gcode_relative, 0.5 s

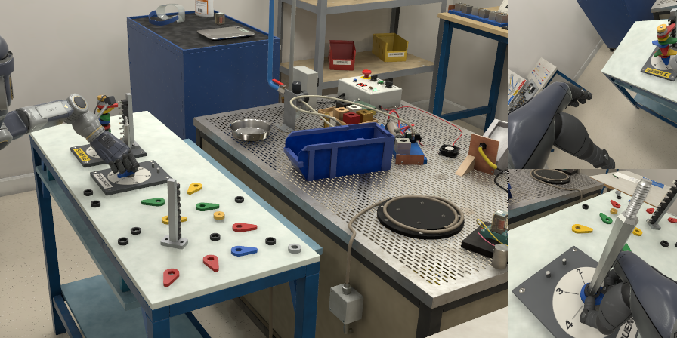R 544 -434 29, 28 -29 -91, -72 -70 0, 11, tips 17 28 106, 17 64 108, 6 44 67, -10 41 60, -21 40 54. L 492 -50 342, 0 0 -100, -100 0 0, 96, tips 15 12 123, 21 -106 124, 4 -106 125, -13 -107 122, -28 -104 102. Base. Camera -1335 -691 886, 91 -5 -41, -5 -100 2

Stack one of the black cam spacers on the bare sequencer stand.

T1 G91 G1 X-0.3 Y0.0 Z-2.5 A0.0 B0.0 C0.0 S8.8
T1 M100 (thumb) -0.4 -0.7 0.9
T1 M100 (index) -1.1 2.8 1.5
